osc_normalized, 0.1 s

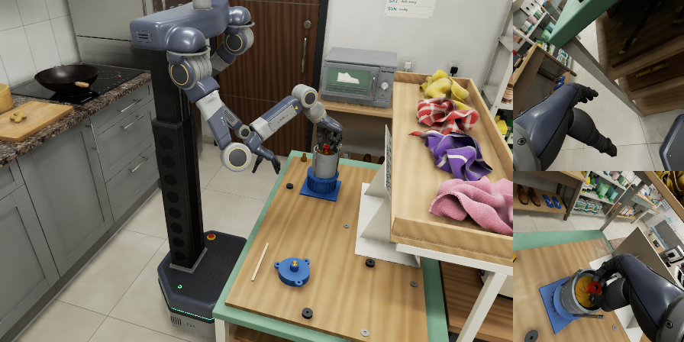R 495 12 1007, 0 0 -100, 82 57 0, 20, tips 14 28 125, 23 64 125, 6 62 125, -10 42 56, -22 42 51. L 190 289 669, 0 0 -100, -96 -29 0, 96, tips 15 12 123, 21 -106 124, 4 -106 125, -13 -107 122, -28 -104 102. Base. Camera 614 -1227 1655, -25 81 -53, 95 31 2

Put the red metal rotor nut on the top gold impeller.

[0.000, 0.000, 0.000, 0.000, 0.000, 0.213, 0.59, 0.000, -0.022, 0.003, 0.000, 0.013, 0.001, 0.000, 0.013, 0.000, 0.000, 0.000, 0.000, 0.000, 0.000, 0.000, 0.000, 0.000, 0.000, 0.000, 0.000, 0.000, -1.00, 0.000, 0.000, 0.000, 0.000, 0.000, 0.000, 0.000, 0.000, 0.000, 0.000, 0.000, 0.000, 0.000, 0.000, 0.000, 0.000, 0.000, 0.000]
